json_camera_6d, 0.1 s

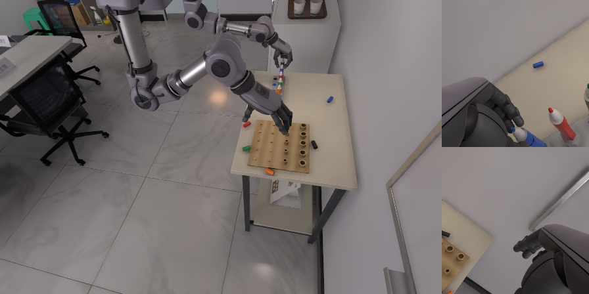R 129 -76 685, 10 63 77, 97 12 -22, 96, tips 15 -12 123, 26 105 124, 5 106 125, -16 106 122, -40 102 103. L 318 -427 1237, 8 64 77, -99 -6 16, 20, tips 15 -30 124, 22 -64 126, 5 -64 125, -11 -40 66, -27 -38 59. Base. Camera 849, -10 -63 -77
{"right": {"position": [0.129, -0.076, 0.685], "rotation": [0.230, -0.765, 0.602, 0.968, 0.118, -0.221], "gripper": 0.096, "thumb": [0.015, -0.012, 0.123], "index": [0.026, 0.105, 0.124], "middle": [0.005, 0.106, 0.125], "ring": [-0.016, 0.106, 0.122], "little": [-0.040, 0.102, 0.103]}, "left": {"position": [0.318, -0.427, 1.237], "rotation": [-0.141, 0.768, -0.625, -0.986, -0.055, 0.155], "gripper": 0.020, "thumb": [0.015, -0.030, 0.124], "index": [0.022, -0.064, 0.126], "middle": [0.005, -0.064, 0.125], "ring": [-0.011, -0.040, 0.066], "little": [-0.027, -0.038, 0.059]}, "base": [0.000, 0.000, 0.000]}

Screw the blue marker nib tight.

{"right": {"position": [0.130, -0.076, 0.685], "rotation": [0.230, -0.765, 0.602, 0.968, 0.118, -0.221], "gripper": 0.096, "thumb": [0.015, -0.012, 0.123], "index": [0.026, 0.105, 0.124], "middle": [0.005, 0.106, 0.125], "ring": [-0.016, 0.106, 0.122], "little": [-0.040, 0.102, 0.103]}, "left": {"position": [0.319, -0.425, 1.235], "rotation": [0.339, 0.709, -0.619, -0.936, 0.319, -0.148], "gripper": 0.020, "thumb": [0.015, -0.030, 0.124], "index": [0.022, -0.064, 0.126], "middle": [0.005, -0.064, 0.125], "ring": [-0.012, -0.040, 0.066], "little": [-0.027, -0.037, 0.059]}, "base": [0.000, 0.000, 0.000]}
